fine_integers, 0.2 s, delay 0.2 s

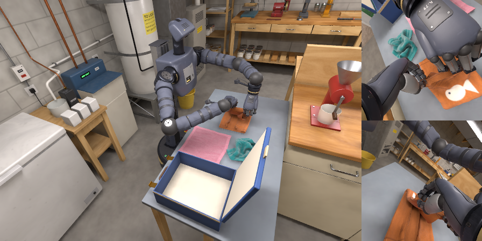R 440 -66 115, -4 41 -91, -8 91 41, 2, tips 16 41 122, 21 57 124, 4 60 124, -13 55 121, -28 58 109. L 559 -55 114, -4 41 -91, -8 91 41, 1, tips 16 -40 122, 21 -56 124, 4 -57 124, -13 -54 121, -27 -56 109. Base. Camera 749 -1030 854, -45 62 -64, 85 53 -9
43999,-6584,11456,1295,-30505,-6483,186,1575,4149,12194,2126,5716,12407,378,5954,12401,-1270,5546,12143,-2797,5755,10944,55943,-5461,11437,1379,-30496,-6516,112,1609,-4048,12213,2099,-5579,12426,379,-5741,12440,-1262,-5375,12130,-2720,-5559,10930,0,0,0

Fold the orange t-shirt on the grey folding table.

44212,-8838,8663,1301,-30397,-7074,74,1594,4224,12170,2111,5728,12434,389,6021,12474,-1270,5537,12143,-2790,5751,10945,56122,-7844,8733,1393,-30379,-7095,0,1628,-4240,12150,2074,-5466,12349,379,-5717,12429,-1263,-5368,12132,-2708,-5557,10931,4,0,0
